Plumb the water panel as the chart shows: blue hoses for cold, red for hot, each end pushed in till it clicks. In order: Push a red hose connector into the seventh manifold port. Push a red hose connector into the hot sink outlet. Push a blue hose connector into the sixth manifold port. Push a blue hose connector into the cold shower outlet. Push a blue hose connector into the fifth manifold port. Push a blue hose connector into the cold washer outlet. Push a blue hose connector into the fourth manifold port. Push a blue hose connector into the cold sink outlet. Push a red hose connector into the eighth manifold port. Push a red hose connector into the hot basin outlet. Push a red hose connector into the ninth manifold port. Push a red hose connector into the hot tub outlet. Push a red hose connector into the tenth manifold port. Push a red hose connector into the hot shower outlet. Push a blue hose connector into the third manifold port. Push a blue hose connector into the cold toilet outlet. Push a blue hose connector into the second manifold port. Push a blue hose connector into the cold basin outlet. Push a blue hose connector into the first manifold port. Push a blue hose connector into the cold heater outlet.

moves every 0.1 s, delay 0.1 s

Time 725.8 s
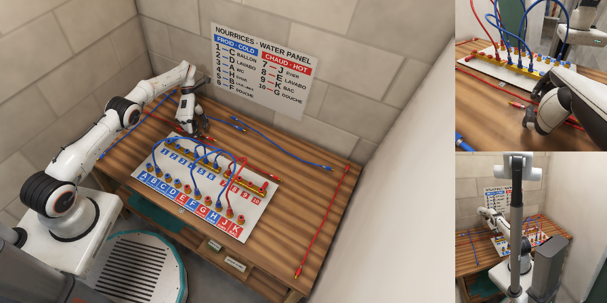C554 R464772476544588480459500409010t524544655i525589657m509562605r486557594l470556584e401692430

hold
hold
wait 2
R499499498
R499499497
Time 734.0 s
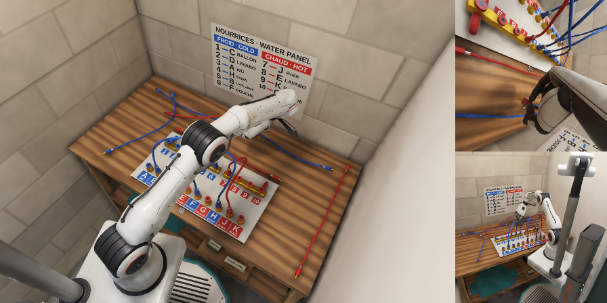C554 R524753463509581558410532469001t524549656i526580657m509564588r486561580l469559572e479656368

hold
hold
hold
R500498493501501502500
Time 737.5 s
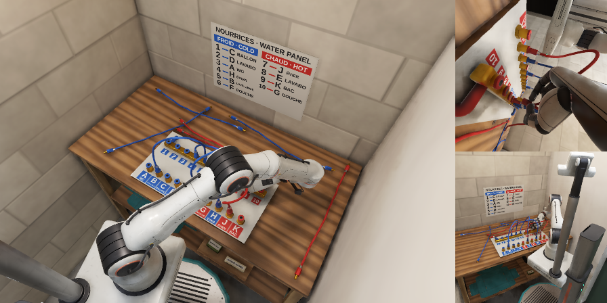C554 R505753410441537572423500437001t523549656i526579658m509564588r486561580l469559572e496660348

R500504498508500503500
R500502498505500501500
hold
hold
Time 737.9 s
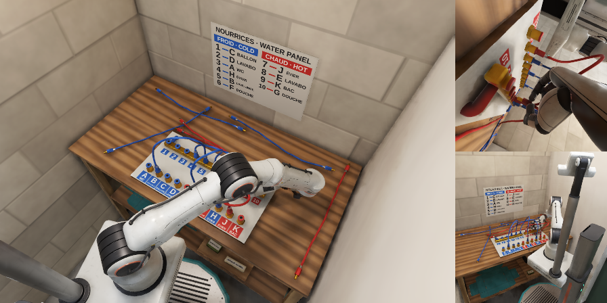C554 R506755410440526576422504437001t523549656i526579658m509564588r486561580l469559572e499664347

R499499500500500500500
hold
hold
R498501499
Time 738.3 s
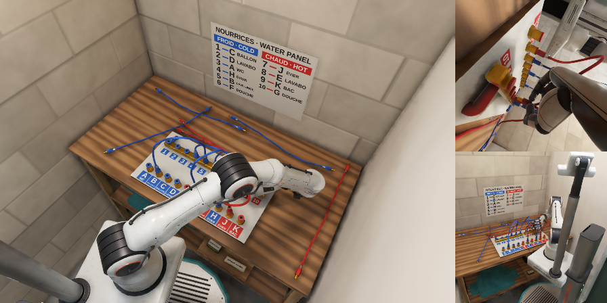C554 R506755410440526576422504437001t523549656i526579658m509564588r486561580l469559572e499665347

R498503499
R499506499501500501500
R500507499
R499507498
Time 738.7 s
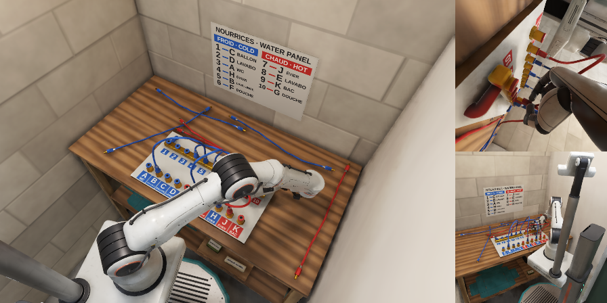C554 R506757410440525576422504437001t523549656i526579658m509564588r486561580l469559572e500666348

R499504499
hold
hold
hold
R499503500498500500500
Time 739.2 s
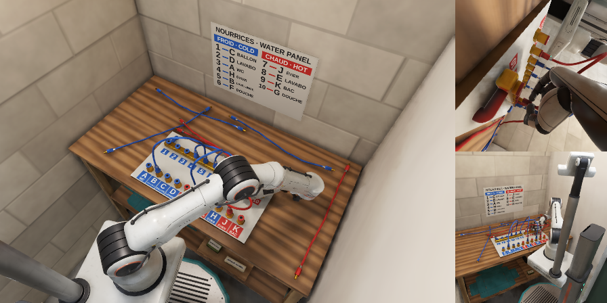C554 R506759409440525576422504437001t523550656i526579658m509564588r486561580l469559572e501668348

R499506500496500501500
R499508501494500504500
R499509501494501506500
R499511500495501505500
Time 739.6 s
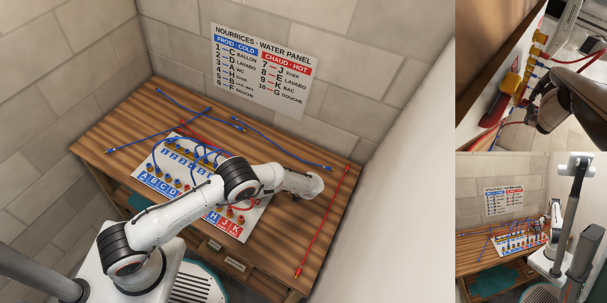C554 R506761410439527574422497437001t522550656i526580658m509564588r486561580l469559572e501670349

R498513500496500504500
hold
R498507500500500499500
R498502500503500496500
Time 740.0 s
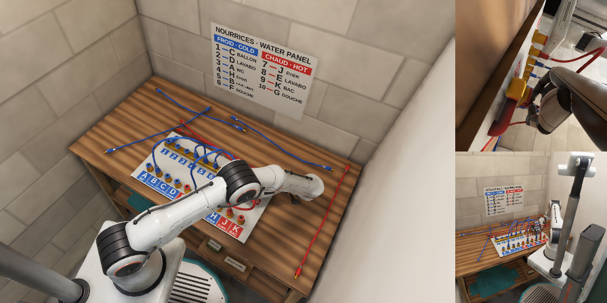C554 R506763410438528573422491438000t518551655i526581659m509564588r486561580l469559572e502675349

R498497499505500493500
R498497499504500495500
R498497500502500498500
hold
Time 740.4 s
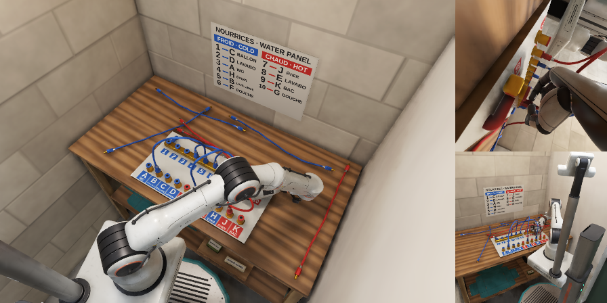C554 R506762409440528575422500437000t520550656i526580659m509564588r486561580l469559572e501671349

hold
R499498500i504475483
R499499500t507521489i504480487m500499503r500499502l501499502
Rt505508495i501494493m500498509r500496505l501498505
R499499498t504497499i499506497m500500511r500497511l501497509
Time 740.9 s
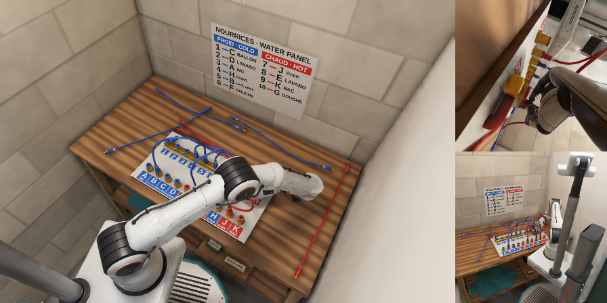C554 R506762410440528575422500437000t520550656i525580658m509563590r486560581l469558574e501670349

R500497496t504494500i499509499m500499508r500498507l501498506
R502495494t504493500i499509500m500500503
R506490495500501500500t501496500i499504501m499500503r500500503l500500502
R508486498500503499500m499500503
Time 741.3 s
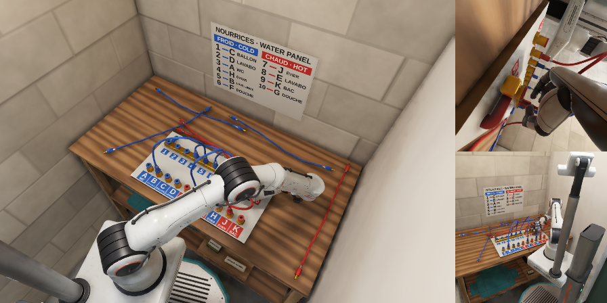C554 R507761408440528575422500438010t525544655i525589656m509562600r486557589l470556581e501670348

R512480505501507498500t499501500i500499500m500500503r500500504l500500503
R515477515501512497500m500500503r500500504l501500502
R518474528502517496500m500500503l501500502
R518472539503520495500r500500501
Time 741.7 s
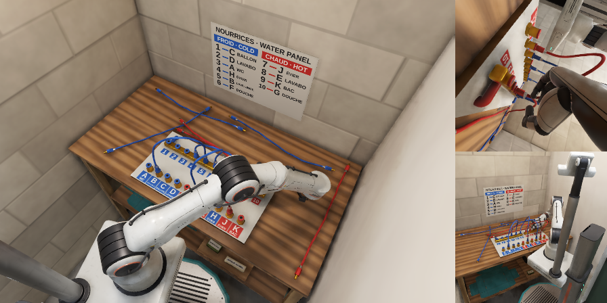C554 R514752414452529583414504449010t524545655i525590657m509562604r486557595l470556584e500664345

R512472546503520494500r500500499
R505472550503518494500
R495473551503514494500
R488474551503511494500
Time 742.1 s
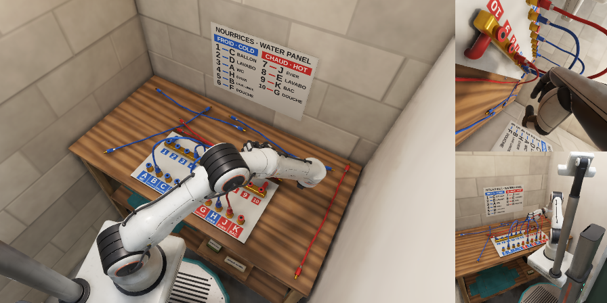C554 R520741435479528594404512475009t524545655i525590657m509562605r486557594l470556585e493652345

R484474552504510496500
R484473553505511499500
R489472552507513502500
R494469552508516504500
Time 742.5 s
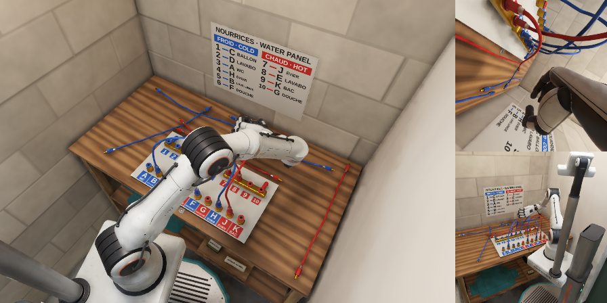C554 R515729459496523597402517492009t524545655i525590657m509562605r486557594l470556585e483643351

R498467551508518506500
R499465551509520509500
R497464551509522512500
R493465550508522514500
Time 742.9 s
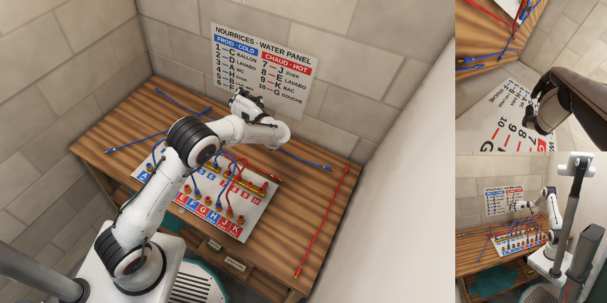C554 R516714482522513597403504522009t524545655i525590657m509562605r486557594l470556585e475639355

R486468549508523517500
R480472546507523519500
R476479539505521519500
R475485532504518519500
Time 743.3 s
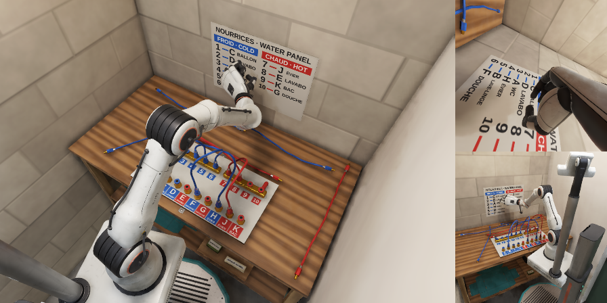C554 R511701503550516585418476552009t524545655i525590657m509562605r486557594l470556585e462634361

R478492521503512514500
R483496512502507509500
R491498505501504505500
R497499501
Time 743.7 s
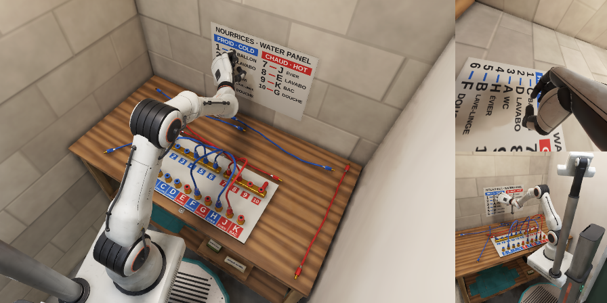C554 R503699511559525577434461564009t524545655i525590657m509562605r486557594l470556585e453632364

hold
hold
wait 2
R500498499
hold
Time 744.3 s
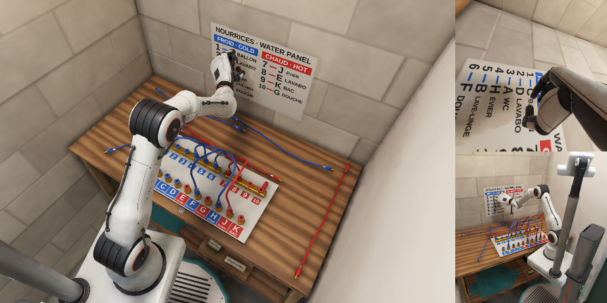C554 R503699511560525576434460564009t524545655i525590657m509562605r486557594l470556585e452632364

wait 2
R500499499 B499496500
B495485500
B490469500
B486458500
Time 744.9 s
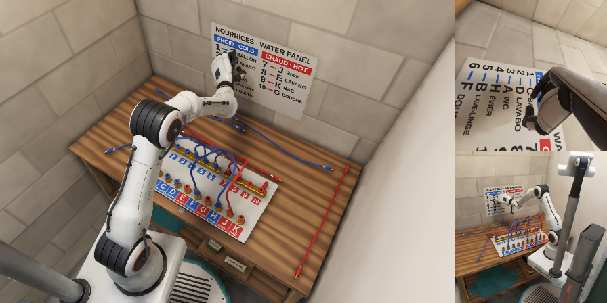C554 R505699510560525576434461564009t524545655i525590657m509562605r486557594l470556585e455632363

B484452500
R501499498500499500500 B485455500
B488464500
B493477500
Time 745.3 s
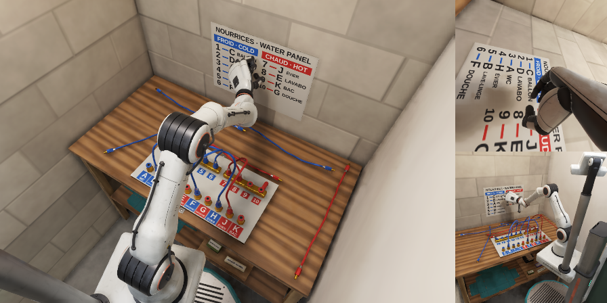C554 R524699499559525577434460564009t524545655i525590657m509562605r486557594l470556585e472632352

hold
hold
hold
hold
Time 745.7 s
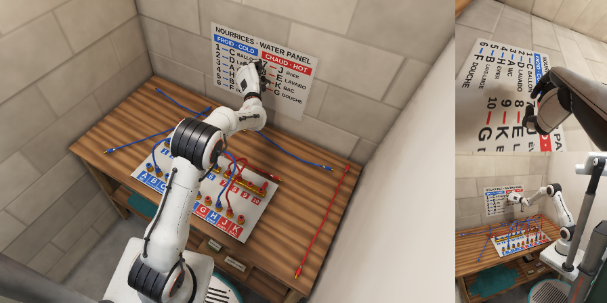C554 R528699496559525577434460563009t524545655i525590657m509562605r486557594l470556585e477632349

hold
hold
hold
R493500502500502503500
